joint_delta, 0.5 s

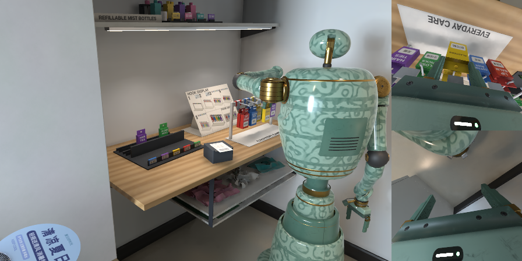R joints -18 -1 17 60 22 -42 66, 87 -311 467, 0 0 -100, 98 18 0, 110. L joints 94 18 -85 81 116 -118 141, 551 90 1016, 13 11 -98, -62 78 1, 54. Torso joints 340. Base. Camera -1255 706 1500, 94 -9 -33, -9 -100 1

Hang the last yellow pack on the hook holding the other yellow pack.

L477503515441456520425490 B500500500
